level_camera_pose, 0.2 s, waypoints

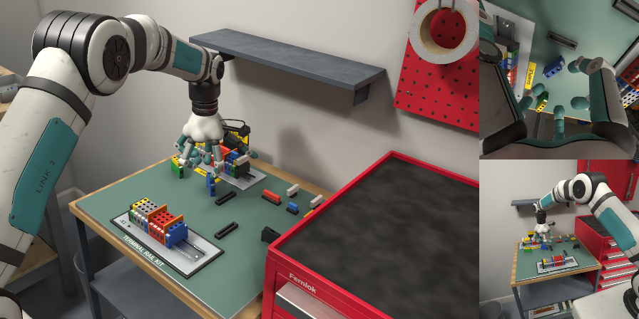R -67 561 919, 0 100 -1, -96 0 -26, 102, tips 0 -123 124, 35 -11 146, 16 22 108, -16 22 108, -34 -11 147. Base. Camera 650, 1 50 86, 100 -3 0
R483640480500600499404500474102t500500500i500500500m500500500r500500500l500500500 B500500500

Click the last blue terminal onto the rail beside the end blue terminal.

R484641481500600500404500471102t500501500
